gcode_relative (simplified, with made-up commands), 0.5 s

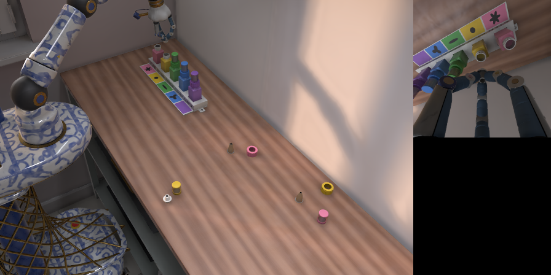R 656 217 198, 16 -2 -99, 81 57 12, 9, tips 0 -12 146, 12 6 146, -10 6 146. Base. Camera -37 -1221 1110, 39 62 -69, 85 -53 1

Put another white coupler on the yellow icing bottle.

G91 G1 X-0.9 Y0.5 Z-49.7 A0.0 B0.0 C0.0 S0.0
M100 (middle) -2.0 -0.8 0.9
